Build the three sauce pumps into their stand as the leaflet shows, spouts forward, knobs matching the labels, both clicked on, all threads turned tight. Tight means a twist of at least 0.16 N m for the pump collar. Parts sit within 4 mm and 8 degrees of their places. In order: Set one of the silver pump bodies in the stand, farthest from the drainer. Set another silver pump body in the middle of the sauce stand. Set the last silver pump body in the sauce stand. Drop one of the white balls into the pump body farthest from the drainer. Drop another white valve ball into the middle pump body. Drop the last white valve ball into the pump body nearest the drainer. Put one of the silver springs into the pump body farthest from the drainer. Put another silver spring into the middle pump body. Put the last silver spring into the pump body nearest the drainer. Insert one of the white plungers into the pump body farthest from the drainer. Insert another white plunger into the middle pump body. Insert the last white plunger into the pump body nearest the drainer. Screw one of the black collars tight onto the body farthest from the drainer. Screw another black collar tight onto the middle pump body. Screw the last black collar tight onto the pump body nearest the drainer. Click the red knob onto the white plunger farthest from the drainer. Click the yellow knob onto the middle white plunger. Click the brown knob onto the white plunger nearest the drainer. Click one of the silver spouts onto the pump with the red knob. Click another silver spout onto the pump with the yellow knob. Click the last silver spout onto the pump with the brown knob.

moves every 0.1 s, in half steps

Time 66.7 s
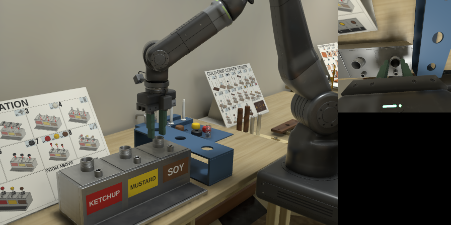C516 R487587495500600500571500570032e555466486

hold
R502498503
R504500505
hold
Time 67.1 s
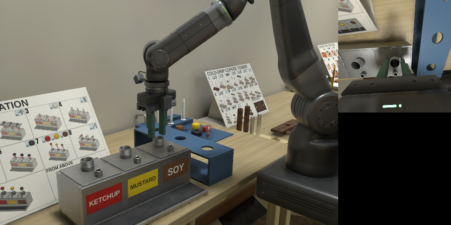C516 R487587496500600500571500570032e555466487

hold
R503498500
hold
hold
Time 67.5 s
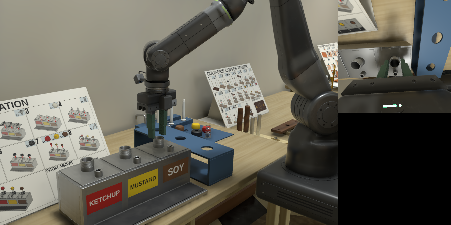C516 R487587496500600500571500570032e555466487

R502488503
R503470508
R505460536
R507462572500500500507
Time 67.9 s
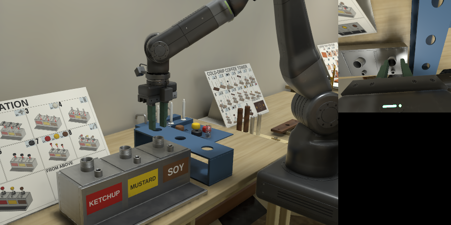C516 R488581501500600500571500570032e559465488

R510478598500498500500
R511494610
R511508613
R509516611
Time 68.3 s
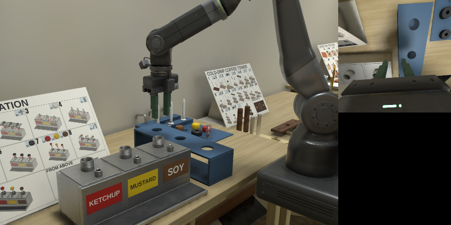C516 R490580524500600499570501571039e558465497

R511520610
R511522610
R511524610
R510526608501498502500
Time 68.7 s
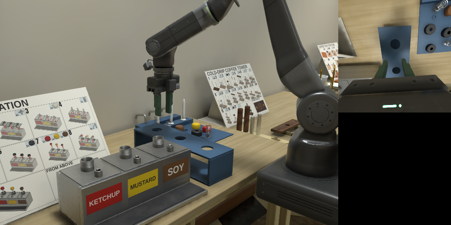C516 R491585545500600499570500571039e553468507

R511528607
R511530607502498499500
R511530607
R510532606
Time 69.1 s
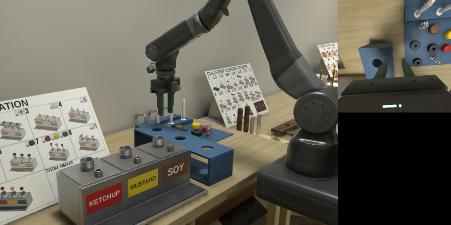C516 R493591568500600499569500572039e547475521

R512532604
R512532604501498502500
R512534604
R510534603
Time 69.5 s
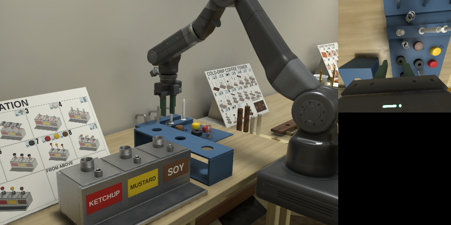C516 R496600594500600499569501573039e543484535

R507530585
R506520561
R504510532
R503502513
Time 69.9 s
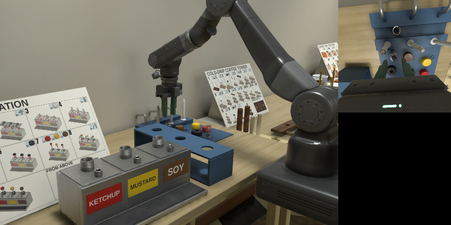C516 R497604606500600499569501573039e541491544

hold
hold
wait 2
R500498497
R499498496
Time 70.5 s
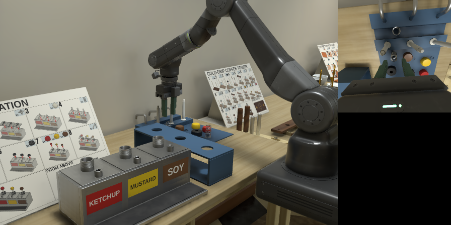C516 R497604606500600500569500573039e541491545

hold
hold
hold
R500510497
R500522497
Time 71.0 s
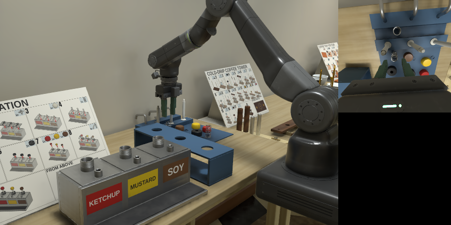C516 R496604606500600500569500573039e541492544

R500532497
R500536497
R502530499
R502520499
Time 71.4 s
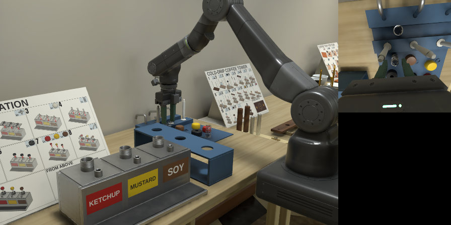C516 R496612605500600500569500573039e538495546

R502510499
hold
hold
R502498499500500500479
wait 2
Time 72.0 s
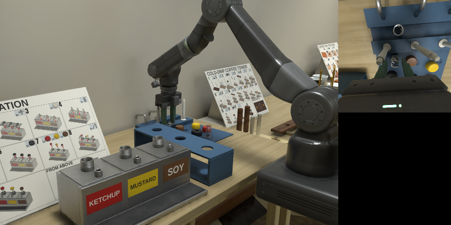C516 R496613605500600500569500573039e538496547

hold
hold
hold
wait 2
R502480499
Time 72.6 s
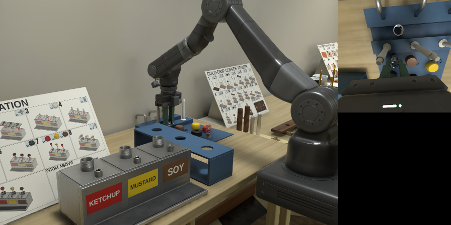C516 R496613605500600500569500573022e538496547

R502458496
R497430482
R490412464
R481412442
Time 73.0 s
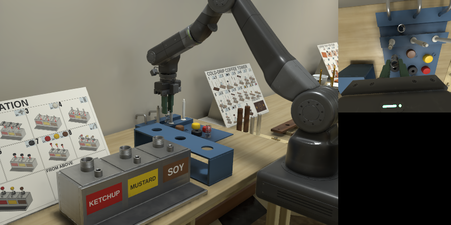C516 R495600602500600500569500573022e542488541

R475426424
R470440412
R470450405
R469458400
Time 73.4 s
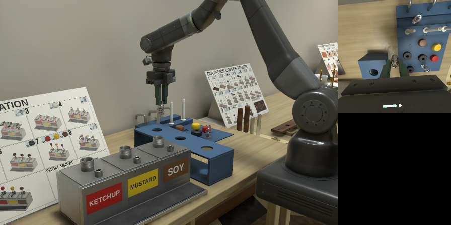C516 R488585581500600500569500573022e545479528

R468462399
R468468399
R467470397
R467474397
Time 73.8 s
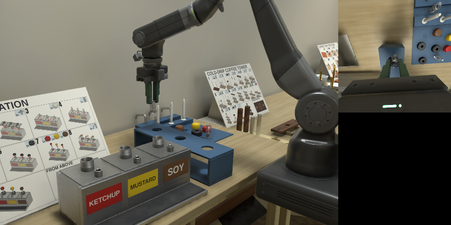C516 R480579559500600500569500573022e546474515

R467476397
R468478396
R467480394
R467482394
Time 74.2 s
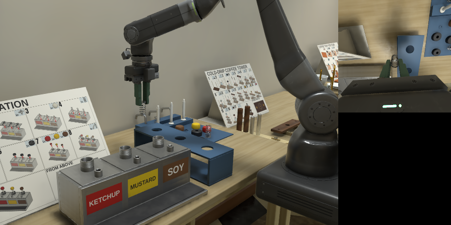C516 R473574537500600500569500573022e547471504

R466484395
R467484397
R468486396
R467488394
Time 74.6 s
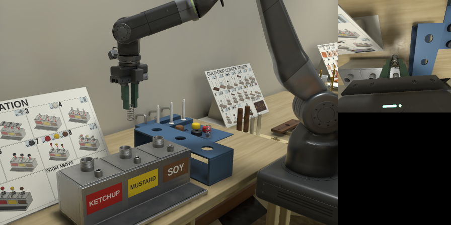C516 R465572514500600500569500573022e546471495

R467490394
R467492394
R468492396
R468494396
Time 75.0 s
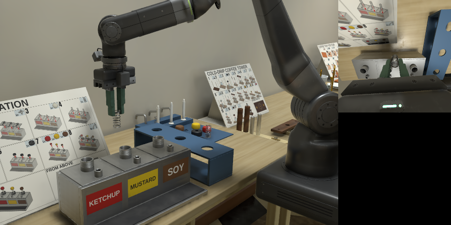C516 R458570491500600500569500573022e542473486

R466496395
R466498395
R468500396
R470504397
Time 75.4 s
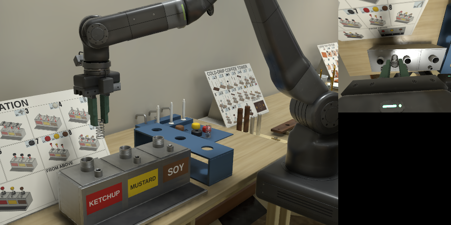C516 R450570468500600500569500573022e537478476

R469508403
R476514425
R486516453
R495508481
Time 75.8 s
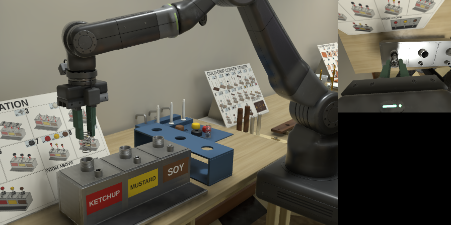C516 R445574454500600500569500573022e532484468

hold
R503498500
hold
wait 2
R502498503
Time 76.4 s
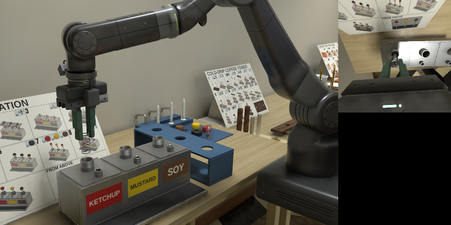C516 R445574454500600500569500573022e532484467

R504498505
hold
hold
hold
R503502500
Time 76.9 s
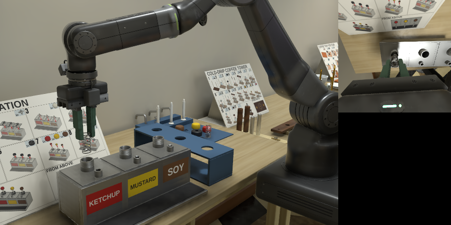C516 R445574454500600500569500573022e532484468

R501506502
R501516502
R501524502
R503532500
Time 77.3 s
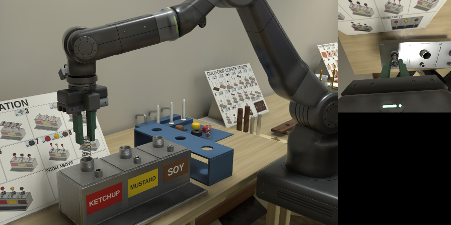C516 R445577455500600500569500573022e531485467

R503536500
R503542500
R503542500
R503526500
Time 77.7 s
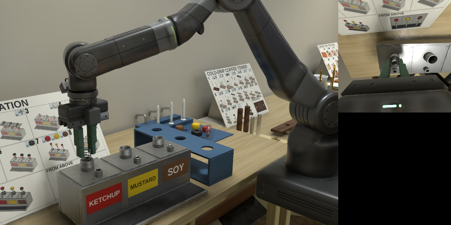C516 R445586455500600500569500573022e528487466

R503508500
hold
hold
R501498502500500500517
hold
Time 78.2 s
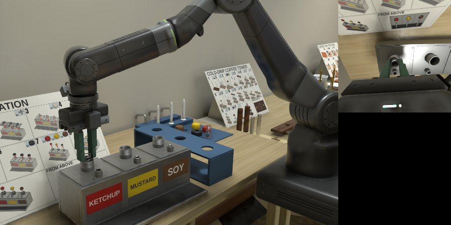C516 R445587455500600500569500573022e528488466

R503498500
hold
hold
hold
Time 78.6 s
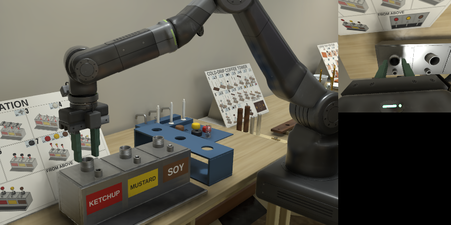C516 R445587455500600500569500573039e528488466

R501496502
R502482503
R508466511
R529458538
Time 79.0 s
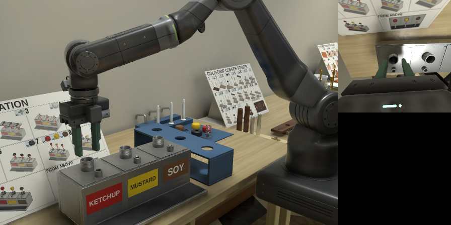C516 R446583456500600500569500573039e529486467

R547462568
R557474585
R561490589
R562500591
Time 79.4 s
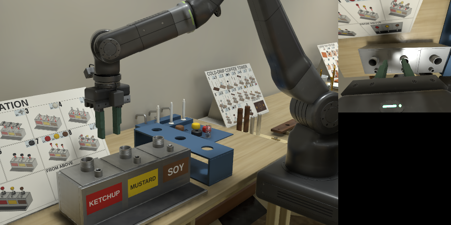C516 R458579474500600500569501573039e539477476

R562504594
R560506592
R562510591
R562512591
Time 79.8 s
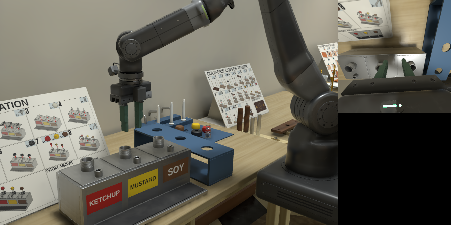C516 R471581494500600499569501573039e547470485

R562512591502502499500
R562514591
R561516589
R561516589
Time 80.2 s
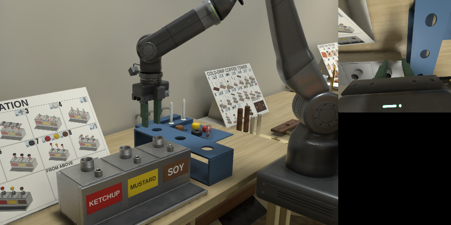C516 R484584514500600500569500572039e553467493

R562516591
R562516591
R561518589
R561520589
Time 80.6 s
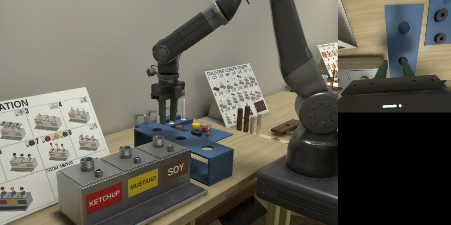C516 R497588533500600500569500572039e556466501

R559520591
R561520589
R560520588
R560520588
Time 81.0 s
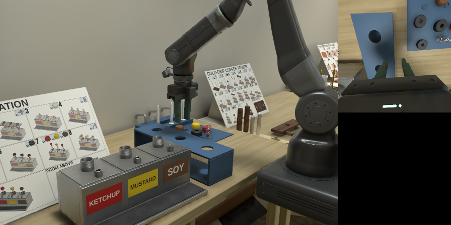C516 R509593552500600500569500572039e558467510

R561522589
R561522589
R560522588
R560522588
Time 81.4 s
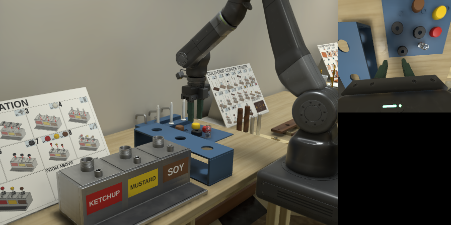C516 R522598572500600500569500572039e559469522

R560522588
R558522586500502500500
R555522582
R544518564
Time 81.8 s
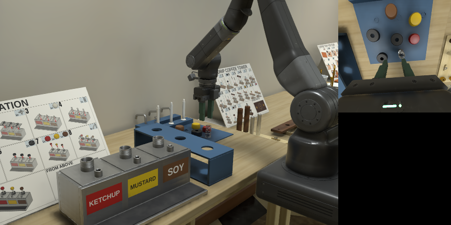C516 R534603590500600499570501571039e561473535

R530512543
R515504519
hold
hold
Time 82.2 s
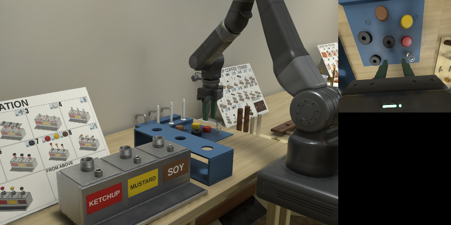C516 R537604594500600499570501572039e561475539

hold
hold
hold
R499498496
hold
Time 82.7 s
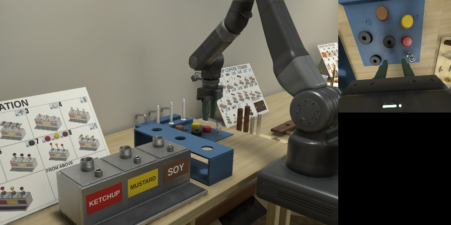C516 R537604594500600499570500572039e561475539

hold
hold
R510502507
R525504519
R545508536
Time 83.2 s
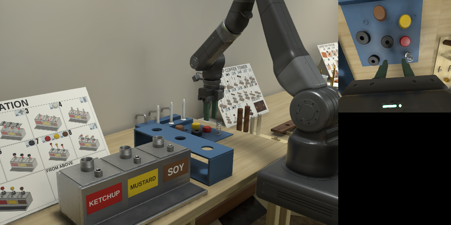C516 R539605596500600499570500572039e562476540

R557512545
R544526534
R523536517
R508534507
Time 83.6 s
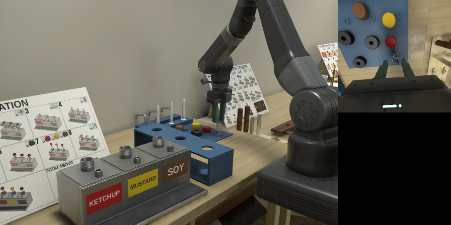C516 R548610603500600499570501572039e564479547

R503524500503500500500
hold
R502502496
hold
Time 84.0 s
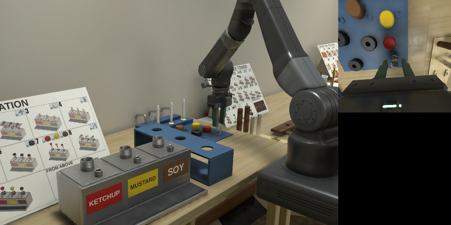C516 R548613603500600500570500572039e563481549

R500500497500500500479
hold
hold
hold
hold
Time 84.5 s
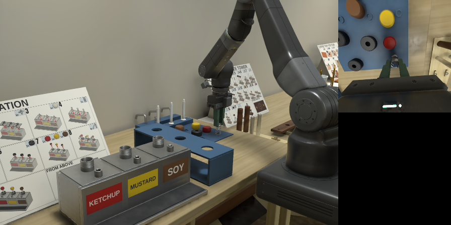C516 R548613603500600500570500572022e563481549

hold
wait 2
R499480496
R494460489
R480442465
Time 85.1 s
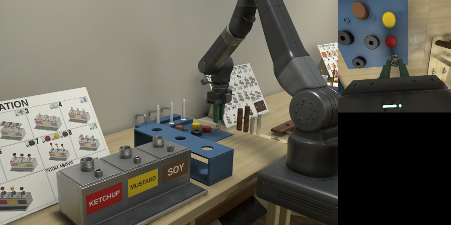C516 R547608602500600500570500571022e564478546

R464434440
R452434424
R448444416
R447452414
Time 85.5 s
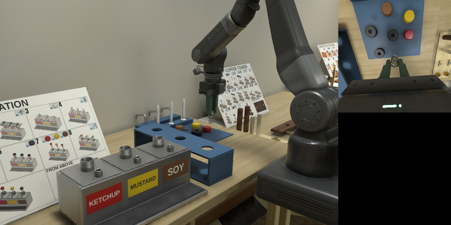C516 R538596587500600501570500572022e566470531

R446456413
R446458410
R445462408
R445464408
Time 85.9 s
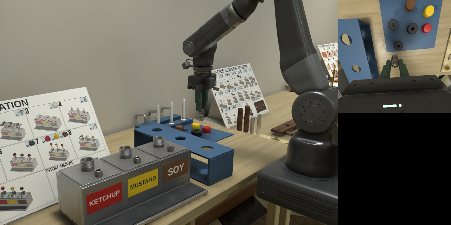C516 R526588569500600501570499572022e568464516

R442466408
R442468408
R444470407
R442472408
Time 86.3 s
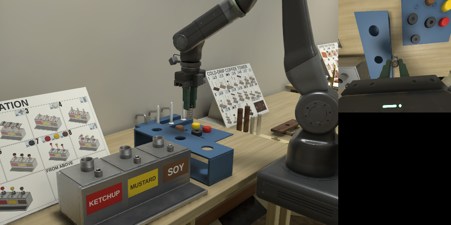C516 R514581549500600501570499572022e569462505

R442472408
R442474408
R442476408
R441478407
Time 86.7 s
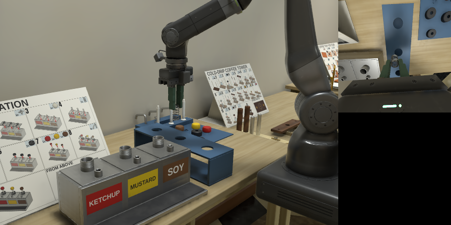C516 R500575526500600501570499572022e569461498

R441478406
R441480406
R441482407
R441484406
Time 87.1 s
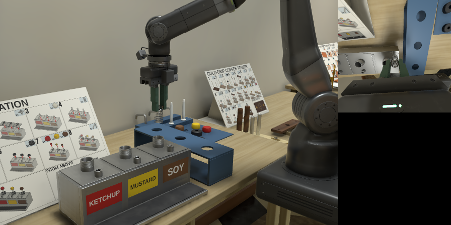C516 R487571506500600501570499572022e565462491

R442486408
R442490408
R442496408
R442502408
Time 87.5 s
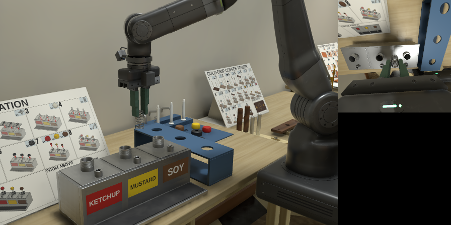C516 R476569489500600501570499572022e557466484

R446510413
R463520438
R480526465
R495516486
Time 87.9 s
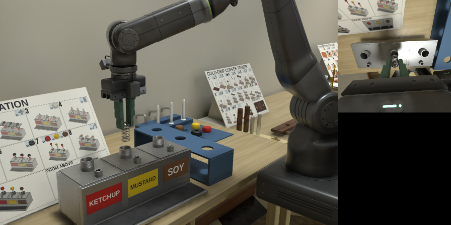C516 R467574474500600501570500572022e548470478

hold
hold
hold
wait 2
R502500503
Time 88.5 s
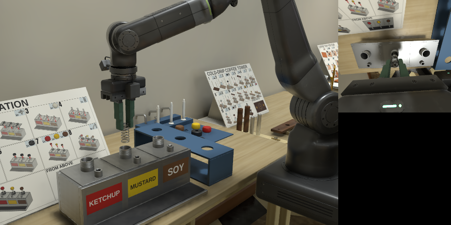C516 R467574474500600500570500572022e548470478

hold
R502498503
hold
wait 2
R503502500
